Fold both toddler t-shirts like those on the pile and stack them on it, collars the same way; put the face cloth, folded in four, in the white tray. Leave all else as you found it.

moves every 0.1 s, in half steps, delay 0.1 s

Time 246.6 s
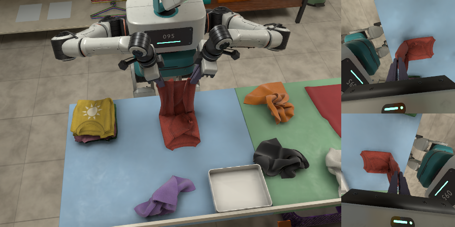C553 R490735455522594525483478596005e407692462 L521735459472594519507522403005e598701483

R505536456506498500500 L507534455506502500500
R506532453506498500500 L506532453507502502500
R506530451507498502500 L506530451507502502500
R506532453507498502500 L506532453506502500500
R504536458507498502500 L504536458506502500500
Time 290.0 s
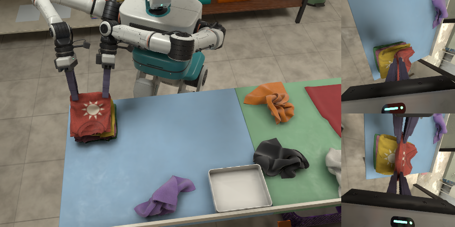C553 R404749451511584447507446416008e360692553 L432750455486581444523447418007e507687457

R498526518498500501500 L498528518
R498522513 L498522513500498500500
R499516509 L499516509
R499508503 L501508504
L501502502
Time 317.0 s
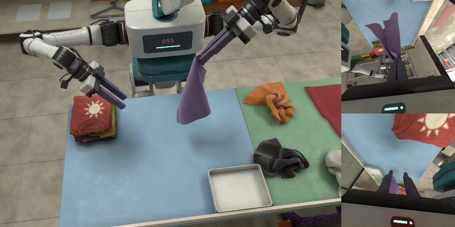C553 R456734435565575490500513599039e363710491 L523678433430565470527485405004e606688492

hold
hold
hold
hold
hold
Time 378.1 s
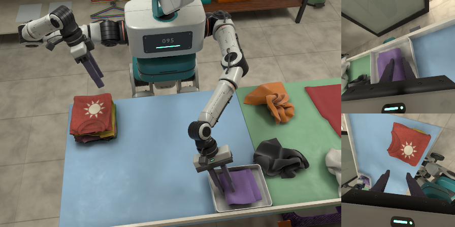C553 R433724452533592479479529593060e360706499 L551775364541579454409541489028e558711460

L500502500500500500490
L500500500500500500510
hold
hold
hold
L496494501
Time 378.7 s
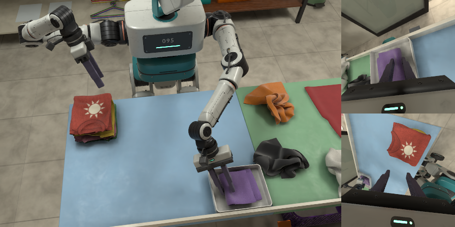C553 R433724452533592479479529593060e360706499 L551775364540580455409540489028e558711460

L491486505
L487478511499500503500
L486472514500500506503
L485466516499500509500
L483464517499500509507
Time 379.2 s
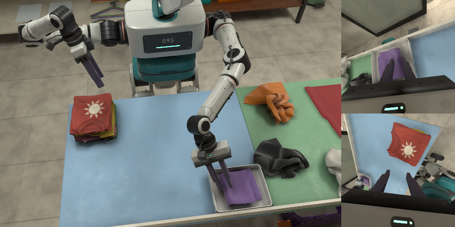C553 R433724452533592479479529593060e360706499 L547768367537581454407536489028e561705461

L482464519500500511500
L482464521500500513510
L484464521498500513500
L490470519500500511511
L492478514501500508500
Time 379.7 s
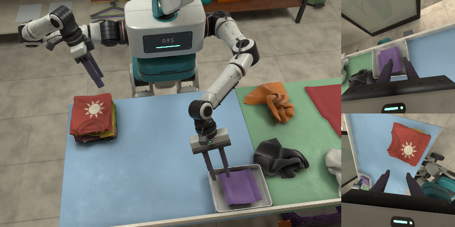C553 R433724452533592479479529593060e360706499 L543759372529583453404527489039e567700464

L493484511499500504500
hold
hold
L500500500501500502500
hold
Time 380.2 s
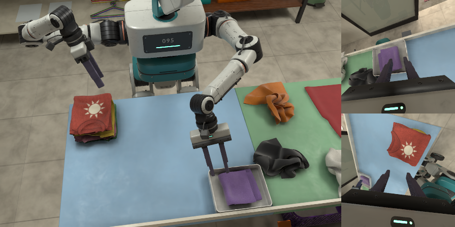C553 R433724452533592479479529594060e360706499 L542756373527584453404524489039e570697465

L500500500500500500497
L504504494501500502500
L509508488502498506489
L515512484502498510500
L518516481500500513491
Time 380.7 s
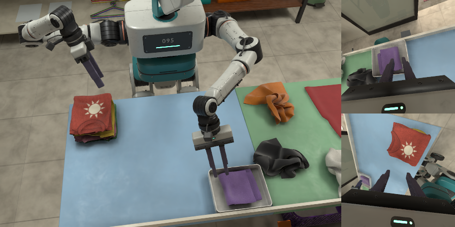C553 R433724452533592479479529593060e360706499 L543757372524585454403521488028e570698465

L522522479502500516500
L524526478502500518494
L520528480502500516500
L521530482501500515500
L520532484502500512500
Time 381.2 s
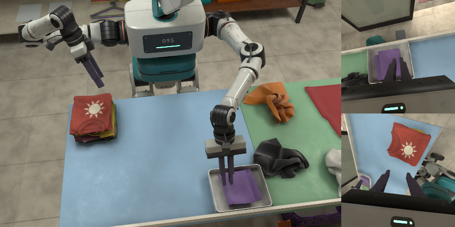C553 R433724452533592479479529593060e360706499 L549764366511589456401506488013e574704464

L519532487502500510500
L510534492
L507530495501500504500
L504524499501500502500
L500518500
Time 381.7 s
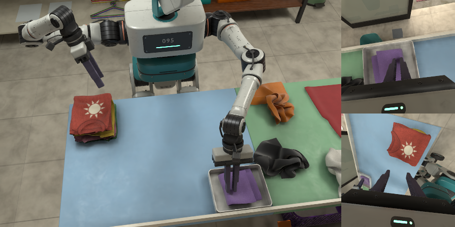C553 R433724452533592479479529593060e360706499 L553773364504590457401499488013e576711463

L501512502
hold
hold
hold
L504500501
L509500501
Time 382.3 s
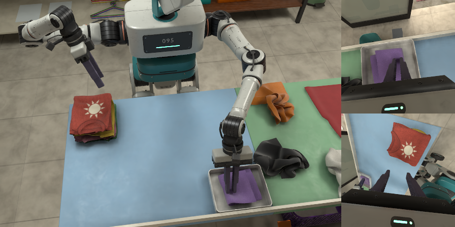C553 R433724452533592479479529593060e360706499 L553775364505590457401499488013e576712463

L511500502
L513500502
L516500503
L517502505
L514502503
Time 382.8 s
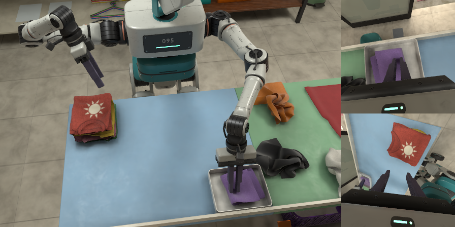C553 R433724452533592479479529593060e360706499 L556774365505590457401499488013e579712464

L509500501
L506500500
hold
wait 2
L503502501
L507502502
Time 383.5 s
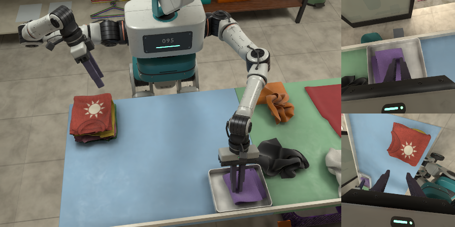C553 R433724452533592479479529593060e360706499 L558774365505590457401499488013e581712465

L511500500
L513500502
L513500502
L513500502
L511500500
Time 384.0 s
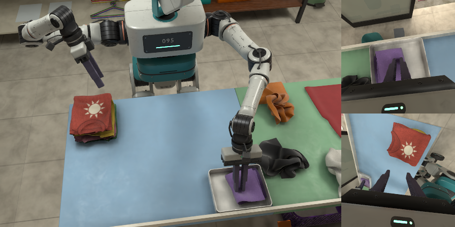C553 R433724452533592479479529593060e360706499 L561774366505590457401499488013e583712466

L509500501
hold
hold
hold
L497500499
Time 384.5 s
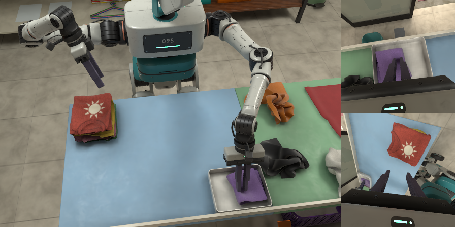C553 R433724452533592479479529593060e360706499 L563774366505590457401499488013e584712466

L493500498
L489502498
L486502497
L486502497
L486500497
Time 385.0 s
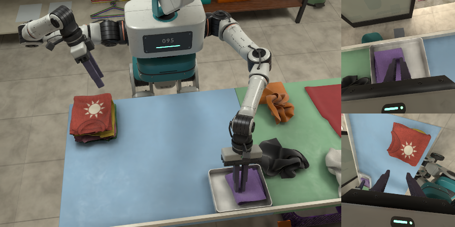C553 R433724452533592479479529593060e360706499 L560774365505590457401500488013e582712465

L486500497
L490502497
L496502499
hold
hold
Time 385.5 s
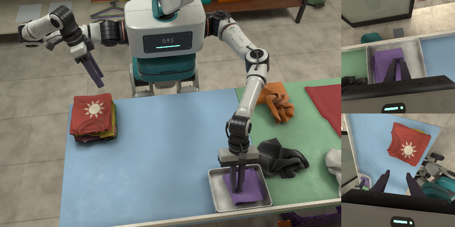C553 R433724452533592479479529593060e360706499 L558775365505590457401500488013e580712465

hold
L500494500
L501486502
L499476503
L499470504500500500505
L499466509
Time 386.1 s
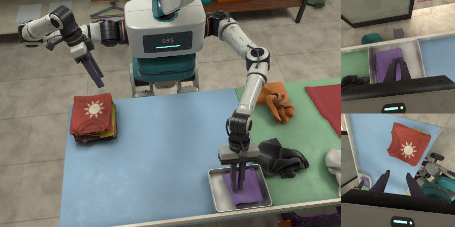C553 R433724452533592479479529593060e360706499 L558770365505590457401500488013e580709465

L500464513502500499512
L499466515
L497466516503500501507
L497466520
L497466522503500501505
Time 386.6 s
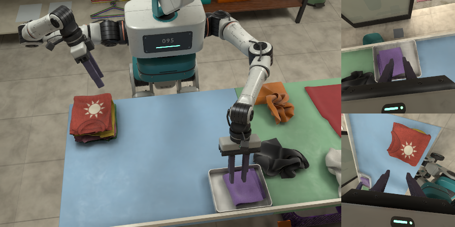C553 R433724452533592479479529593060e360706499 L557761369504591458401499488032e582705467

L497470522
L496476523502500499503
L497482520
L498486513503500501500
hold
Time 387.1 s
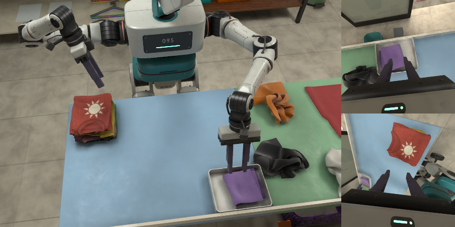C553 R433724452533592479479529593060e360706499 L556754375505591459401500488040e586701470

hold
hold
hold
R500498500500500500504 L498492511500500500506
R500498500500500500512 L496482525503500501517
L497470537503500503500
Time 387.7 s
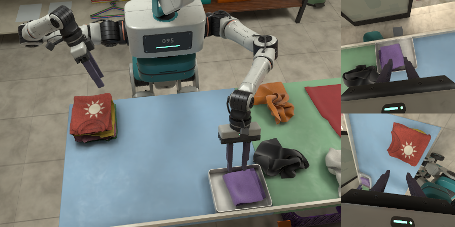C553 R433724452533592479479529594060e360706499 L556753376504591460401499488040e586700470

R500498500500500500522 L494464547504500505523
R500496500 L491462557505500507500
R500496500500500500510 L489460564505500507514
L488460566505500507500
R500498500500500500507 L487462569505500509510
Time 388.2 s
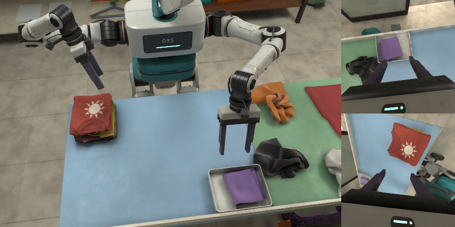C553 R433723452533592479479529594092e361706499 L554743392499593463401494488085e596694479

R500496500 L489468568505500509500e529480534
R500496500500500500507 L487472569507498508508
L486472571507498508500
R500498500500500500507 L486474571507498508508
L486476571508496510500
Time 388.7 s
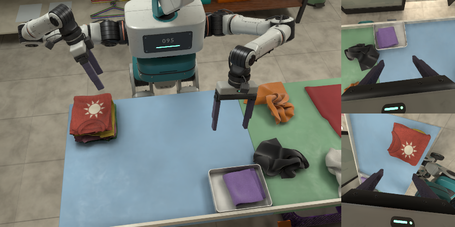C553 R433722452533592479479528594113e361705499 L550734411493594467402487487110e604690488

R500498500500500500507 L484478572508496510508
R500498500 L484478574507496508500
R500496500498500501506 L484480574505496509506
L485484569505498509500e520494531
R501498502501500502500 L485488563507498508503e514492527
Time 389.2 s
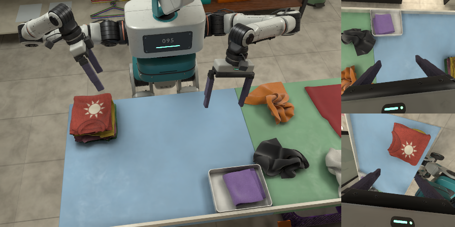C553 R433722452533592479479529593126e361705499 L546728429487595470404481482125e609689495

L485492548506498506500
L491496533
L496498518503500501500
hold
hold
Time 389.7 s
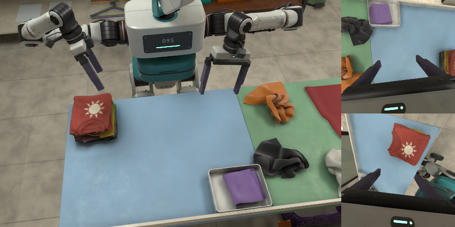C553 R433721452533592479479528594126e361705499 L543726440483595473405477480128e612688500

hold
hold
hold
hold
hold
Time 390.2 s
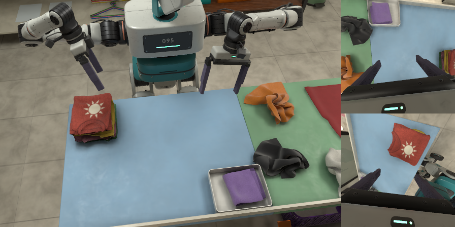C553 R433721452533592479479528594126e361705499 L543726440483595474405477480128e612688500

hold
hold
hold
hold
hold
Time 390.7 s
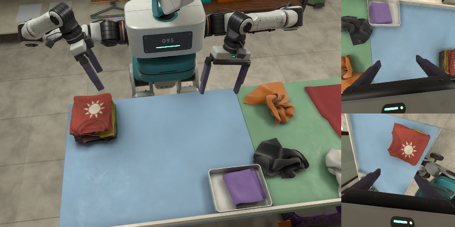C553 R433721452533592479479528594126e361705499 L543726440483595474405477480128e612688500

done
